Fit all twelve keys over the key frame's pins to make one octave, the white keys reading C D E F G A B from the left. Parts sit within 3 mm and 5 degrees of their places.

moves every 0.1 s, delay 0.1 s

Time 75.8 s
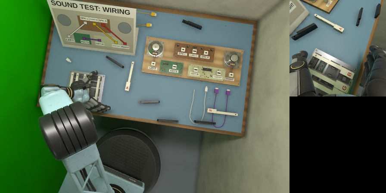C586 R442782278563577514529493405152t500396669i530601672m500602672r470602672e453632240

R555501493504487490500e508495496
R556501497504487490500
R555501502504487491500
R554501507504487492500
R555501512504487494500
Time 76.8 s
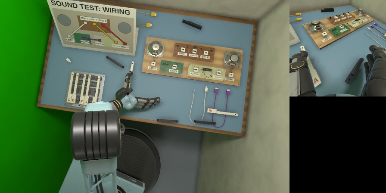C586 R498782283565557551566492425152t500396669i530601672m500602672r470602672e471629238

R499500500501500500500
hold
hold
R524500501501496499500
R548500501501492499500
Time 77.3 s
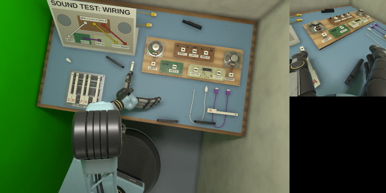C586 R498782283564556552567492426152t500396669i530601672m500602672r470602672e472630238

R559501497501490499500
R557500494501490499500
R556500491500491500500
R558499488500491500500
R557499486500490501500
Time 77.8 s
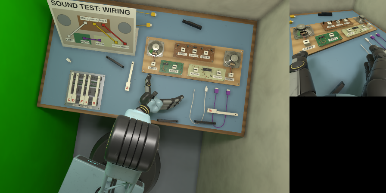C586 R529783281556555562578491438152t500396669i530601672m500602672r470602672e493629233

R555499484499490501500
R555499481498490501500
R554499478498490502500
R551499474497489502500
R548499471496489502500
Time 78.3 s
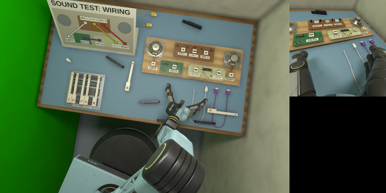C586 R557783272542558570588492454152t500396669i530601672m500602672r470602672e517628217

R544498472495489502500
R541498473494488502500e523495461
R540499476494488502500e520497465
R540499482493489502500e519499469
R541499487493490502500e518501474
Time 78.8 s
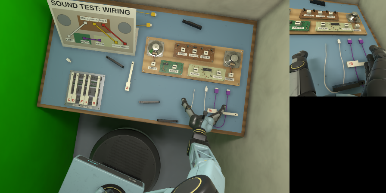C586 R579783258525566571596491475152t500396669i530602672m500602672r470602672e532626196

R542498490493491501500
R543499491493492501500e512507492
R540499493494492501500e507509505
R533500496495493500500e506510508
R526501497496495500500e507508505
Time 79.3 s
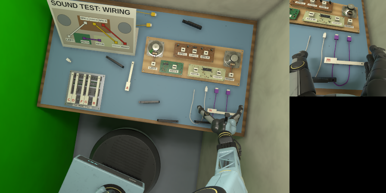C586 R601783253512575565599491492152t500396669i530602672m500602672r470602672e540629189

R519502496496497500500
R512505498497498500500
R507507500
R504507500500499499500
hold
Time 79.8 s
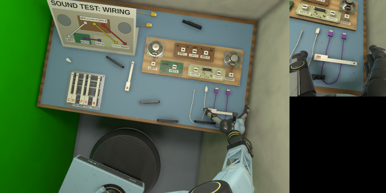C586 R609785252509578562600491497152t500396669i530601672m500602672r470602672e543633191

hold
hold
hold
R498505498
R496510497
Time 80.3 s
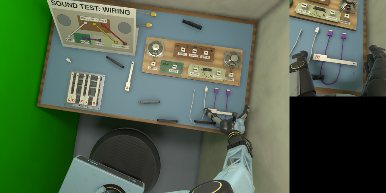C586 R609786252509577563600490498152t500396669i530602672m500602672r470602672e544633191

R497513498
R499514500
R500513500
R500509500
R500504500
